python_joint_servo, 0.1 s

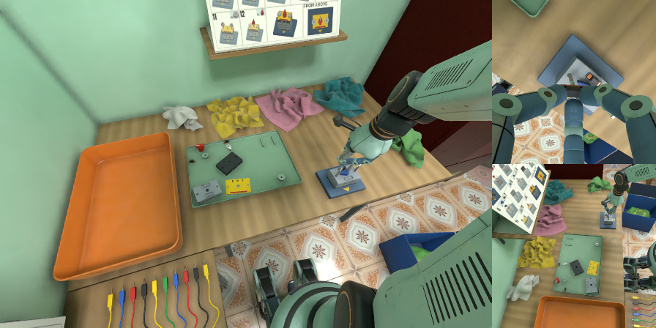R joints 30 -3 125 16 41 34, 328 -162 160, 17 1 -99, 26 -96 3, 7, tips 0 -16 147, 12 7 146, -4 2 145. Torso joints 196. Base. Camera 47 197 633, 55 -10 -83, -18 -98 0
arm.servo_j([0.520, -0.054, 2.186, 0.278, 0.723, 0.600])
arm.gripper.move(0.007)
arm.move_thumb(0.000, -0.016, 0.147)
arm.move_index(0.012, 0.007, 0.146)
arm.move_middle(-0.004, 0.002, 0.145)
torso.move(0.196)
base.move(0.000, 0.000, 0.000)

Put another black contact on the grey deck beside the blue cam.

arm.servo_j([0.665, -0.056, 2.254, 0.387, 0.691, 0.805])
arm.gripper.move(0.000)
arm.move_thumb(0.000, -0.014, 0.146)
arm.move_index(0.009, 0.003, 0.144)
